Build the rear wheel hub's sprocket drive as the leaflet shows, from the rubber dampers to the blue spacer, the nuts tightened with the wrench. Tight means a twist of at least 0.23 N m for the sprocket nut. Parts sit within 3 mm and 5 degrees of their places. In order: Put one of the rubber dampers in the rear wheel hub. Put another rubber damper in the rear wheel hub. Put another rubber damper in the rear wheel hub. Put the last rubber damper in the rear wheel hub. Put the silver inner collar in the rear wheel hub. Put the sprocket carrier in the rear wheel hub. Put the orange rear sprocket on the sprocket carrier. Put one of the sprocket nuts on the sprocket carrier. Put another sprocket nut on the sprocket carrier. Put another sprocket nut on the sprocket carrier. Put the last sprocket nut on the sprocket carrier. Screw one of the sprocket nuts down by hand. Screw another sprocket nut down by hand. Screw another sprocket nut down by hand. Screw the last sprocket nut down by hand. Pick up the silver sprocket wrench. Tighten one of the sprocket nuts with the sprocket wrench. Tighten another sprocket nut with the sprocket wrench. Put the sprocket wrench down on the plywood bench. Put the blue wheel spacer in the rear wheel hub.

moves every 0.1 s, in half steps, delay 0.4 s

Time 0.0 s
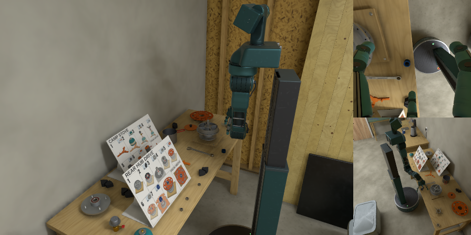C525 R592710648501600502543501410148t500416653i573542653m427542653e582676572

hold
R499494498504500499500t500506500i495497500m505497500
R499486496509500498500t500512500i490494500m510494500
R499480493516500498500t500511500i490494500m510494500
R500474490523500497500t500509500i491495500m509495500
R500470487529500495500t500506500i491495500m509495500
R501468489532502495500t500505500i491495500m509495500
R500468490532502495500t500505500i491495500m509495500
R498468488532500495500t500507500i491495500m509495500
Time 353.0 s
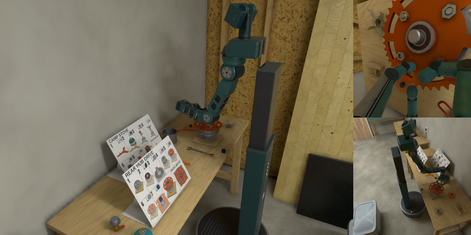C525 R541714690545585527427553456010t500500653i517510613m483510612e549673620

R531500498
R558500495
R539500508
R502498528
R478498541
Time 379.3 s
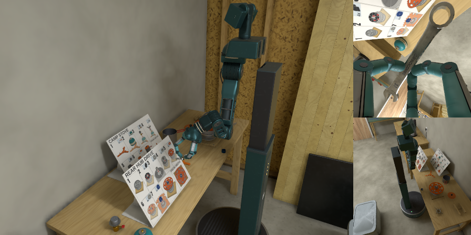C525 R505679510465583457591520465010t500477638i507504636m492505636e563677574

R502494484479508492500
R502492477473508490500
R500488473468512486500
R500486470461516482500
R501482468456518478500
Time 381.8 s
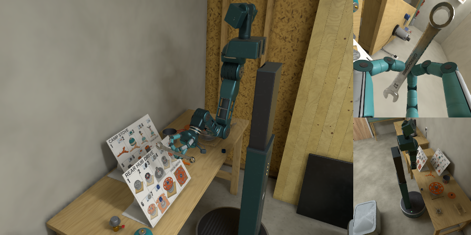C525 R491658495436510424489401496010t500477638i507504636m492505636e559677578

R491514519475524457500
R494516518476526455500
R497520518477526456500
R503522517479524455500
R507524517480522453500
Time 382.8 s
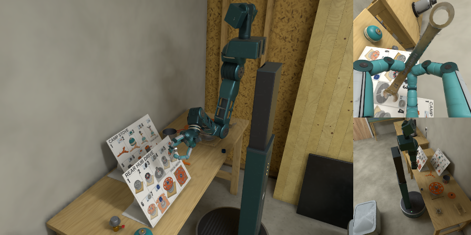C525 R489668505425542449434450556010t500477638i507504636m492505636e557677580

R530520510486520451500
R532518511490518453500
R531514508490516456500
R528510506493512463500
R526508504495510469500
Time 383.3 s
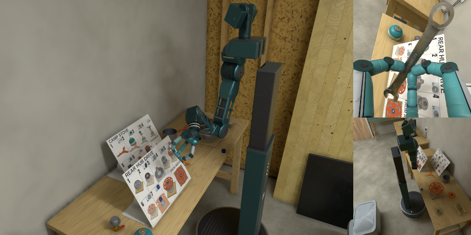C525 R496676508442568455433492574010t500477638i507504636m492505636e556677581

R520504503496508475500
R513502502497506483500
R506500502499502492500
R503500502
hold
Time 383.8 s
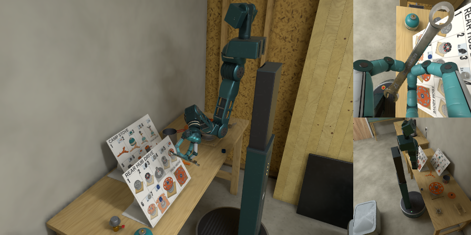C525 R504679510462582456444517581010t500477638i507504636m492505636e555677581

R500500500500500500500
hold
R500498500 B497500494
B493500484
B488500472
B483501461
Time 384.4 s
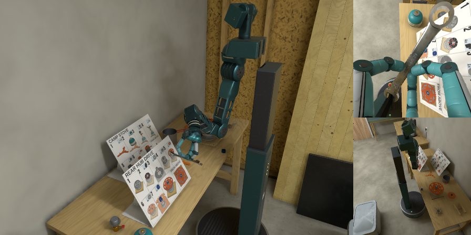C525 R505679510465583456446520581010t500477638i507504636m492505636e555677582

B479501450
R502498501 B475501443
B472502436
R500500500500502500500 B470502429
B468502426
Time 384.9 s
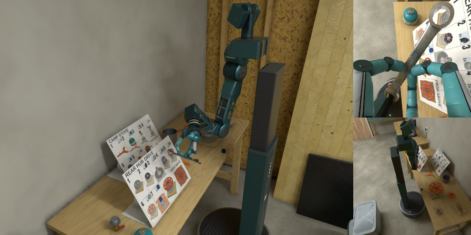C525 R502679516461583460454520586010t500477638i507504636m492505636e561677582

B467502425
B466502423
B467502424
B468502426
B470502431
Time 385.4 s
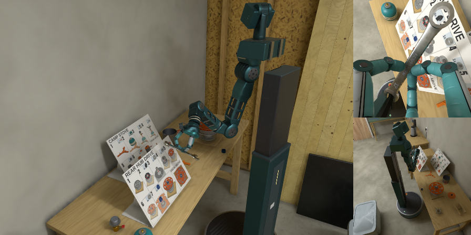C525 R500679532451583472478520596010t500477638i507504636m492505636e574677580

B473502438
B477502447
B480501456
B484501467
R500500500 B489501476
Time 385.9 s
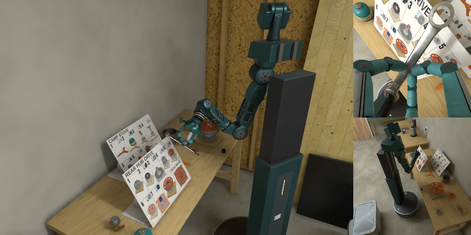C525 R503679548445583486506520598010t500477638i507504636m492505636e587677574

B495501487
R498500500 B502501494
B511500489
B522500477
R499498508 B533499465
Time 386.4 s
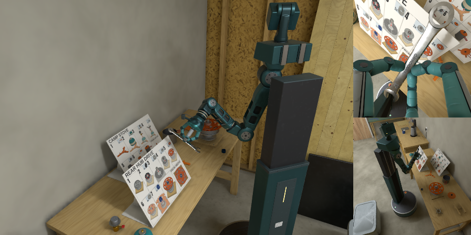C525 R506679555444583494519520596010t500477638i507504636m492505636e592677571

B543499454
R500500510 B552498445
B558497439
B563496435
R503498503 B565496434
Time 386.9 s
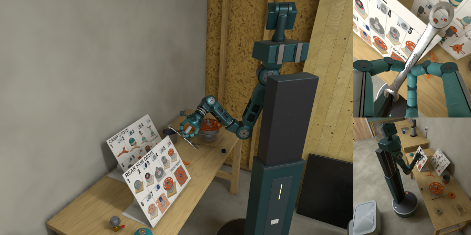C525 R503679574444583499527520594010t500477638i507504636m492505636e591677587

B565496434
B562496436
R504498498 B558496441
B551497449
B543498458
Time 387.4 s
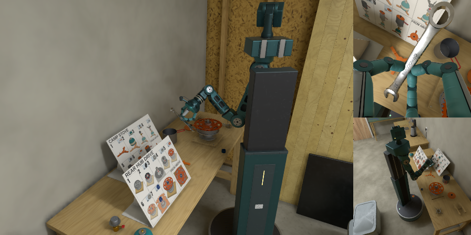C525 R507679635445583511548520586010t500477638i507504636m492505636e595677627

R500498493 B533498468
R498498491 B523499478
B511499491
R498498491
hold
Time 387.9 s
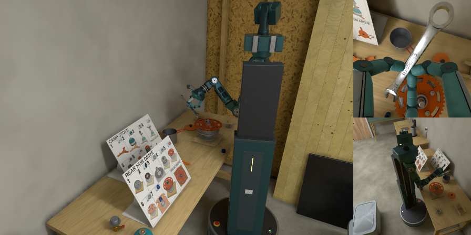C525 R522679684448583522564520574010t500477638i507504636m492505636e605677656

R498498494
hold
hold
hold
R500500500500498500500
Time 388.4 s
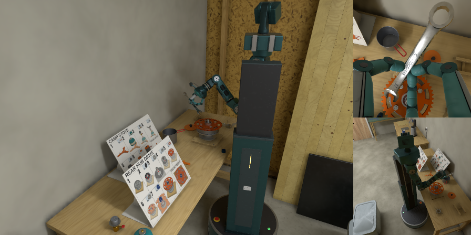C525 R524679689449583524566520573010t500477638i507504636m492505636e606677658

hold
R500498497
R500500500 B500500500
R496506501499496498500
R488514502496492495500
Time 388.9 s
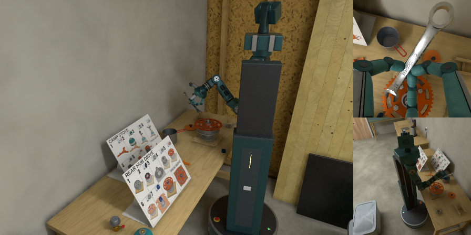C525 R524679690449583523565520573010t500477638i507504636m492505636e606677659

R477526501497484500500
R466540502501478507500
R465542511502474512500
R471538521499470511500
R472534523493472501500
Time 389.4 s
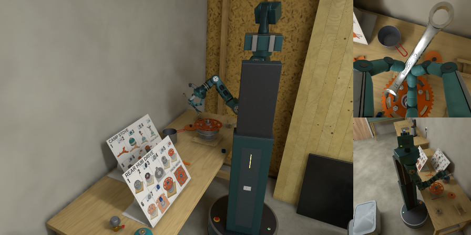C525 R522681690449584520562520576010t500477638i507504636m492505636e604676660

R468532518488476489500
R471530506486478480500
R482528494487480475500
R493528485487482472500
R499530483487484472500
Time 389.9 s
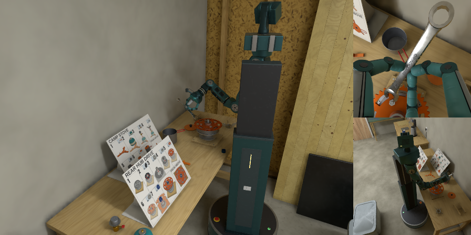C525 R513692693442582503540525588009t500477638i506504635m493504635e598673668

R502534483487486472500
R503538482487486472500
R503544482487484475500
R503548485489486478500
R504546489492492484500
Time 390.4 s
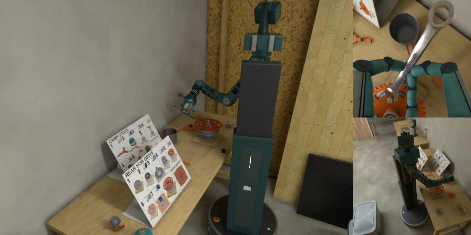C525 R510702690465592484531528591009t500477638i506503635m493504635e585664676

R502538493495496491500
R503522497
hold
R503500500500500500500
hold
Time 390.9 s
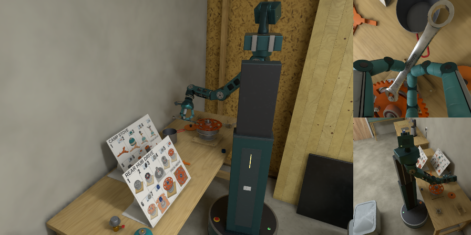C525 R511714686487595471527532591009t500477638i506503635m493504635e576655680

hold
R500500500497500500500
R500500500496500501500
R502500499493498501500
R503500497491498502500
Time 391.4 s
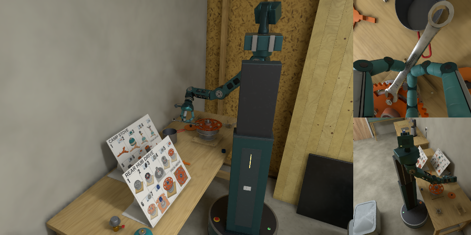C525 R512716686487595471526532591009t500477638i506503635m493504635e576655680

R502500499491500502500
R502500499491500502500
R502500499491498502500
R503500497493498501500
R502500499493498501500
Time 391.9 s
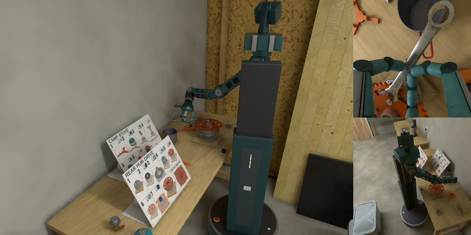C525 R512716685487593465525537589009t500477638i506503635m493504635e575653683

R502500499491498502500
R504498499
R509500498
R510500500
R507498505
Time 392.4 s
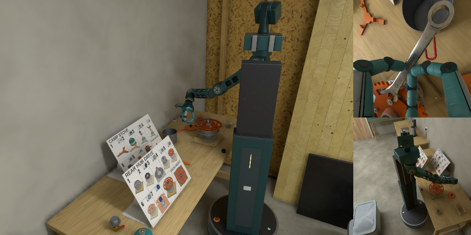C525 R512717684486590458523544587009t500477638i506503635m493504635e572647687

R508500509500506500500
R510500512500514500500
R510500510500512500500
hold
hold
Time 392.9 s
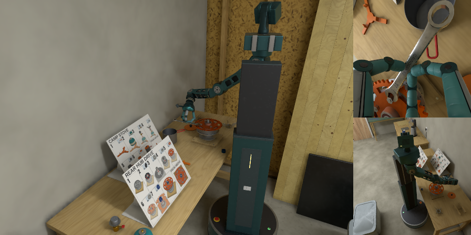C525 R514716685486589457523546586009t500477638i506503635m493504635e575650686

hold
hold
hold
R508500504499504498500
R515500506496508498500
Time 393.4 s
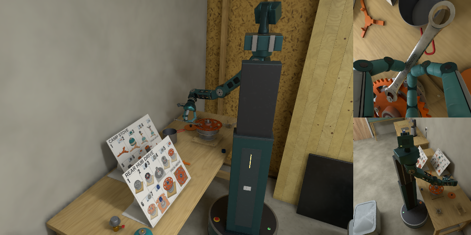C525 R515717686483589458529546584009t500477638i506503635m493504635e578654685

R515500503
R514500501500502500500
R510500502500506500500
R508500506500510500500
R505498506500508500500
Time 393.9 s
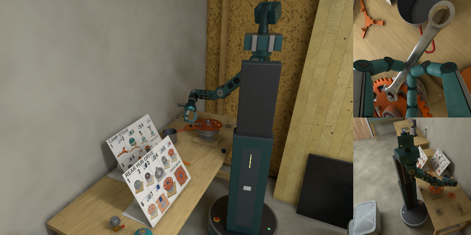C525 R517717687482588457533547582009t500477638i506503635m493504635e581656684

hold
hold
R500500500
R501500502500502500500
R505500509500514500500
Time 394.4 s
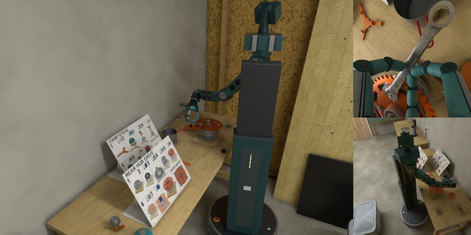C525 R519717688480588458537547580009t500477638i506503635m493504635e584660682

R511498520500526500500
R516498523500530500500
R515498521500530500500
R510500512500520500500
hold
hold
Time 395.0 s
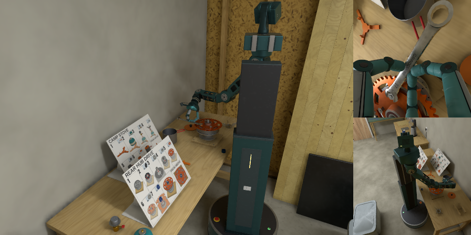C525 R520717691475588461547547575009t500477638i506503635m493504635e590665680

R500498503
R501498504500502500500
R509498511500514500500
R517498517500524500500
R521498519501530502500
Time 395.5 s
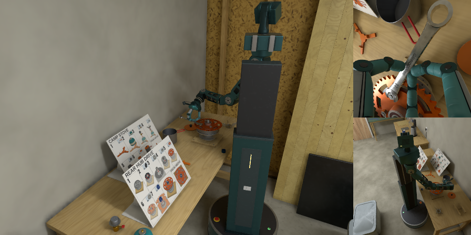C525 R522717693470588464556547569009t500477638i506503635m493504635e594667678

R522498518500532500500
R524498517500532500500
R523500515500530500500
R517500512500518500500i495497497
hold
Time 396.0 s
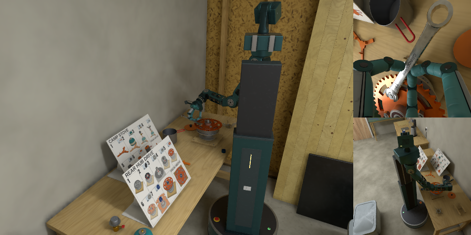C525 R525717696464588470567547558009t500477638i506503635m493504635e601672672

R505500503500502500500
hold
hold
R514498507500512500500
R522498511500524500500
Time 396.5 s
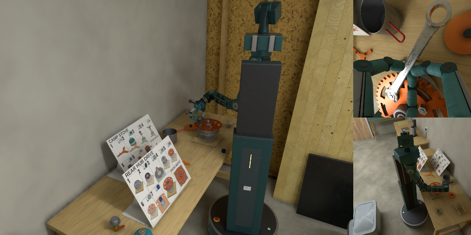C525 R528717698460588476576547546009t500476638i506503635m493504636e606675668

R527500511500528500500
R527500511500526500500
R519500508500516500500m505497496
hold
R507500505500502500500
